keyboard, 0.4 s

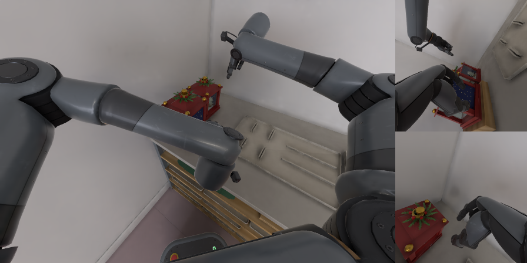R 155 263 641, -21 97 11, 31 -4 95, 22, tips 17 17 124, 25 69 125, 6 43 75, -13 40 66. L 34 376 334, -29 76 58, -39 46 -80, 17, tips 17 -23 124, 25 -69 125, 6 -44 75, -13 -40 67. Base. Camera 521, 0 72 69, 100 0 0

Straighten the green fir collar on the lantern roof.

R> a46 f6 w49 k2 q10 l8 x14 thumb 0 7 0 index -1 -3 0 L> a1 x1
